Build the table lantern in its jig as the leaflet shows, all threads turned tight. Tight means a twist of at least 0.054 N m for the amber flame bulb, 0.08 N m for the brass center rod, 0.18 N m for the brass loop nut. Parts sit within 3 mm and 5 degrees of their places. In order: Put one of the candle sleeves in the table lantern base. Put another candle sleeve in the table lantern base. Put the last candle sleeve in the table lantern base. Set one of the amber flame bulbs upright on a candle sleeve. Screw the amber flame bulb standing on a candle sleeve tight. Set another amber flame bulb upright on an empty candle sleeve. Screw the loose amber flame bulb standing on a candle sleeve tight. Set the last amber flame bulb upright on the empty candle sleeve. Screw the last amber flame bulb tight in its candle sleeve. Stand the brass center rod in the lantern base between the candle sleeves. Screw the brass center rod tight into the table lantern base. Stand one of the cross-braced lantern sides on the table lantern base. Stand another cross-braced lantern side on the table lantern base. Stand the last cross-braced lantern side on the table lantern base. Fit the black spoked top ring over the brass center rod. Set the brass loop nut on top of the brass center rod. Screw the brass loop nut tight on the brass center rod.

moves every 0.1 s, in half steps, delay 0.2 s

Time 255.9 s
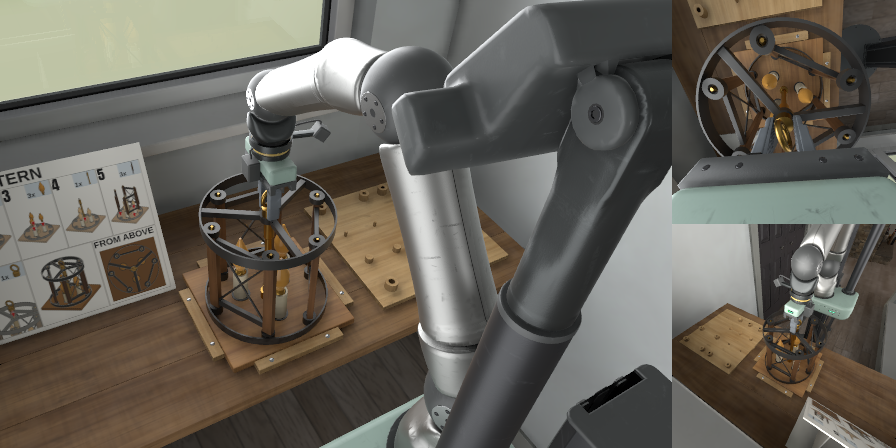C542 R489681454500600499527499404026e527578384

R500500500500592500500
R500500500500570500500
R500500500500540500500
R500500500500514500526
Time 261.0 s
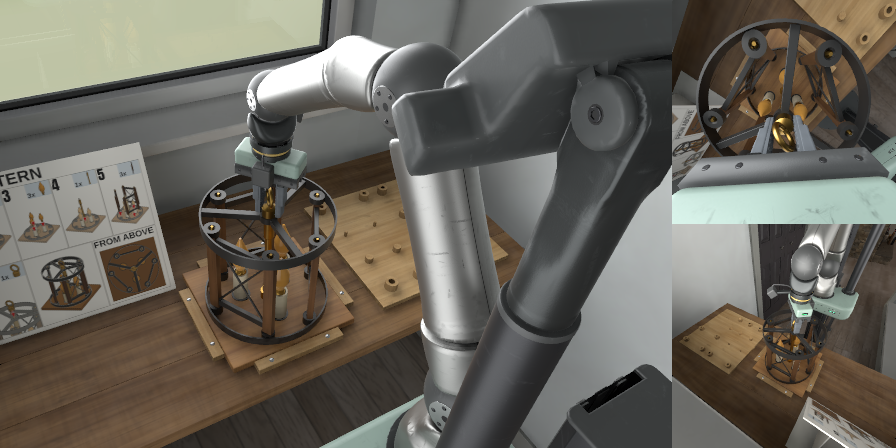C542 R489681454500600500593500463027e531578387

hold
R498500499500510500500
R498500499500520500500
R500500500499522502500
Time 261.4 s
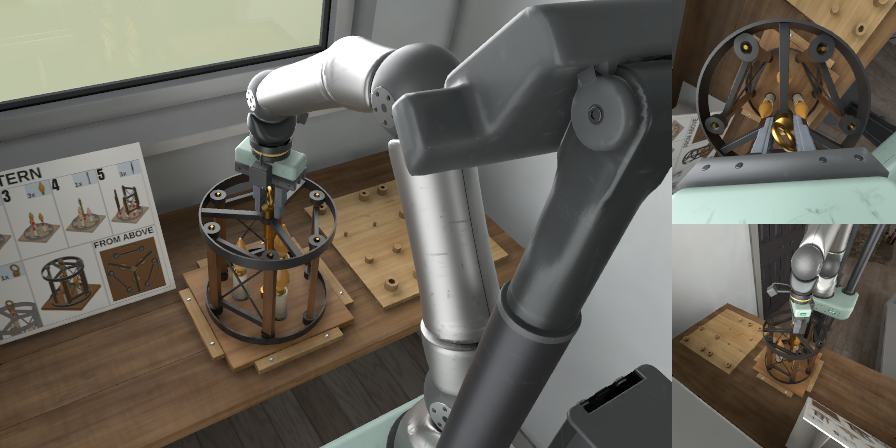C542 R489681454500600500592500460026e531578386

R500500500500522500500
R500500500500514500500
hold
hold
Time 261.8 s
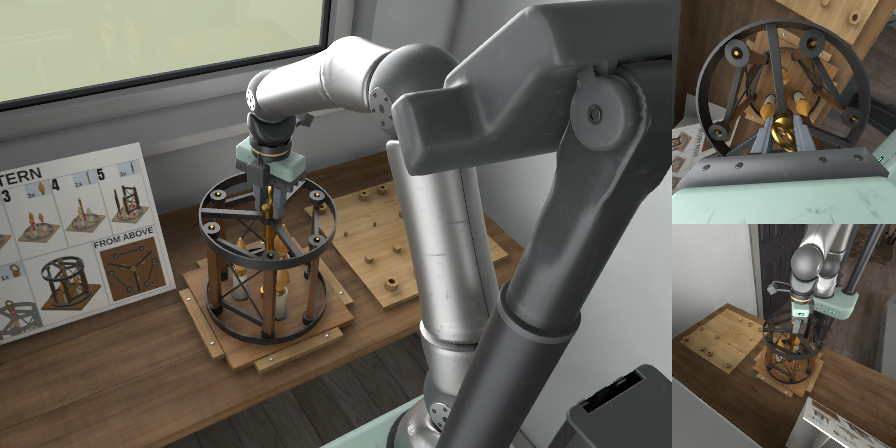C542 R489681454500600500585499447027e530578386

R500500500500504500526
hold
hold
hold
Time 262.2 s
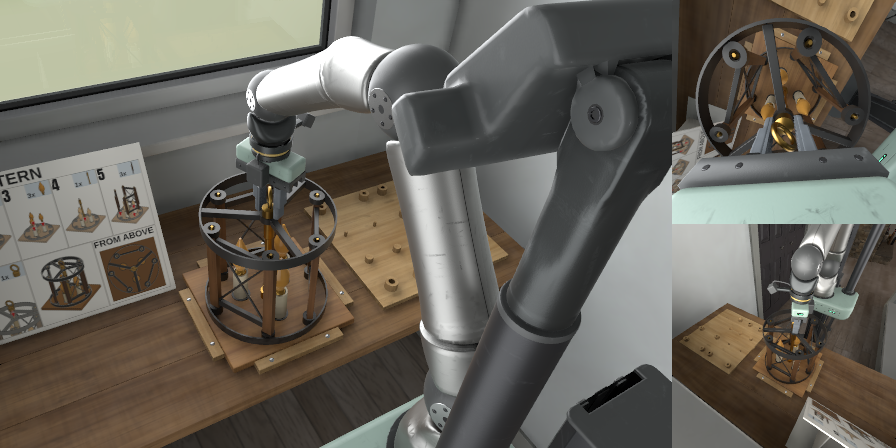C542 R489681454500600500584499446053e530578386

R500486500
R500462500
R502440501
R503426503
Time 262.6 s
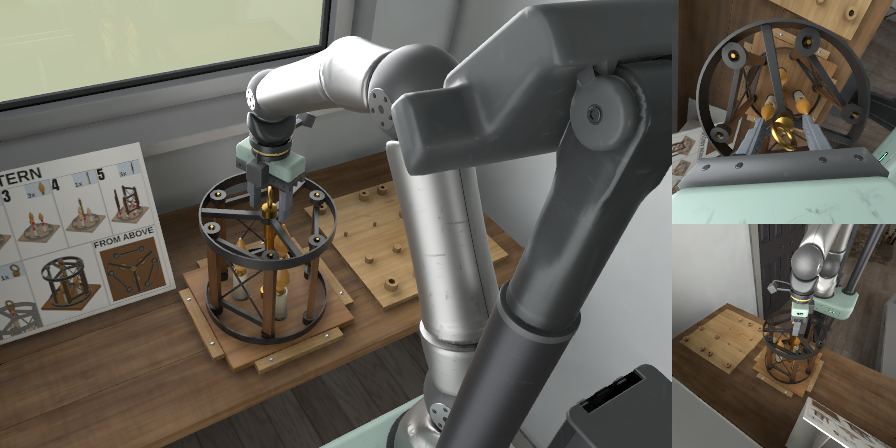C542 R489678454501600500584499445053e531577385

R524434511500498500500
R557456527500496500500
R583476539500496500500
R592484543500496500500
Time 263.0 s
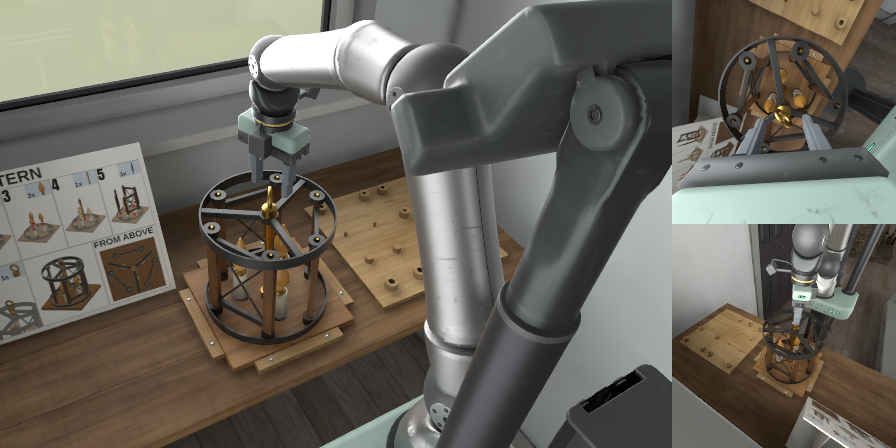C542 R493664455500600500584500446053e537575382

R595488544500494500500
R597488545500494500500
R588490540500496500500
R577490535500496500500
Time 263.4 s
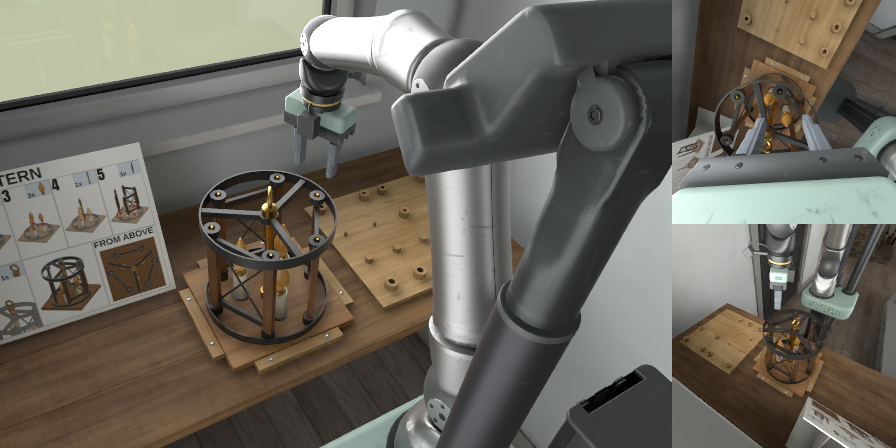C542 R513661465500600500586500450053e542574384

R564492529
R552494523
R533496516
R515498506
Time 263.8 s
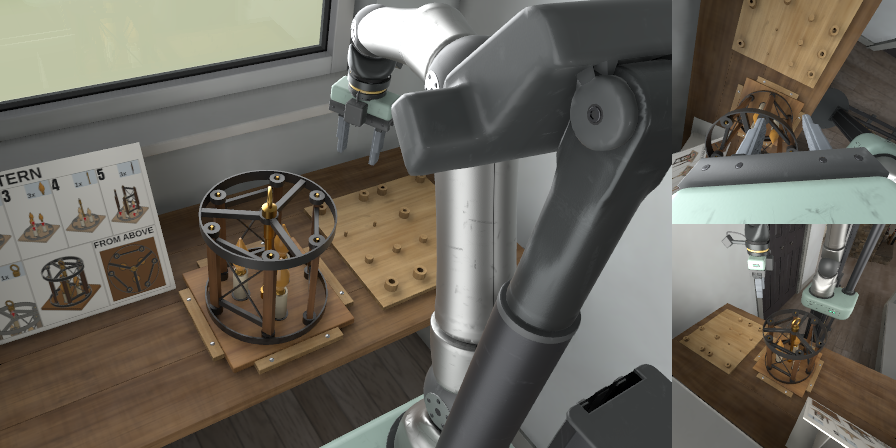C542 R529659472500600500587500452053e545574387

hold
R500500500500498500500
hold
hold
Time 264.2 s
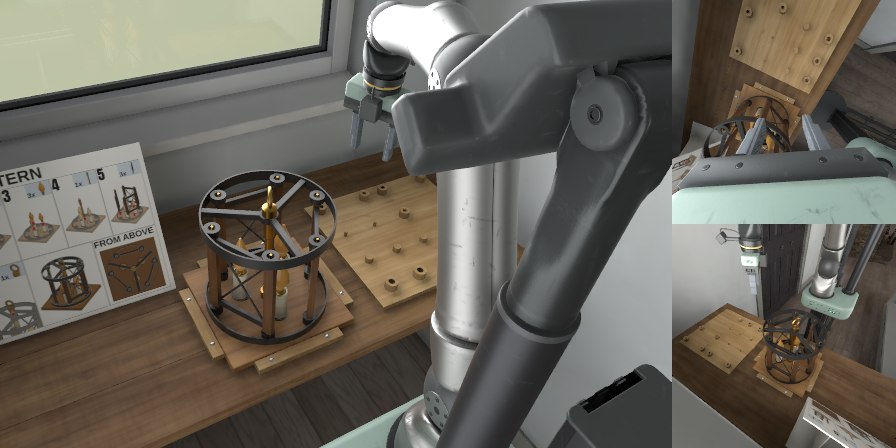C542 R533658474500600500588500452053e545575388

hold
hold
hold
hold
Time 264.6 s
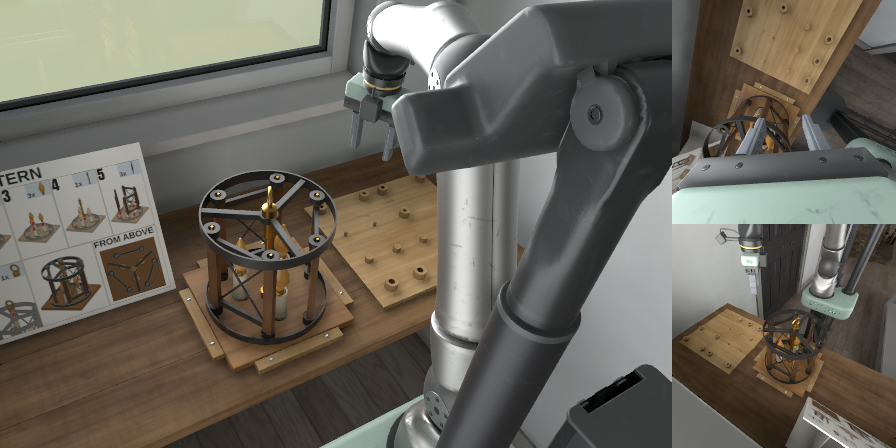C542 R533658474500600500588500452053e545575388

hold
hold
hold
hold
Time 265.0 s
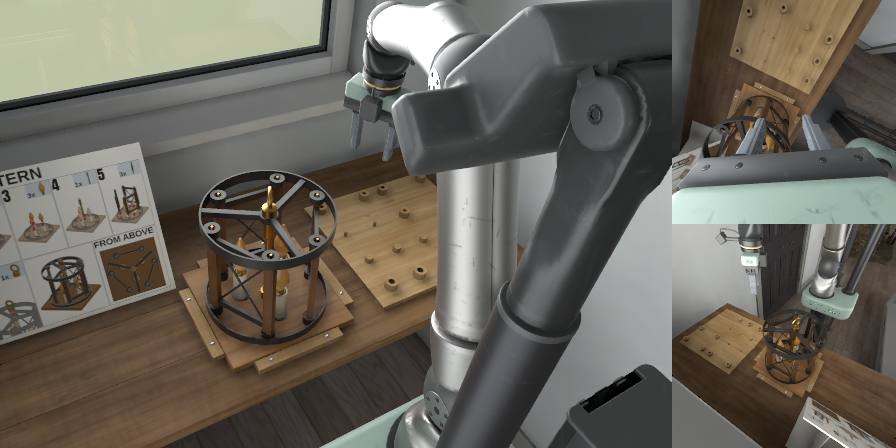C542 R533658474500600500588500452053e545575388

done
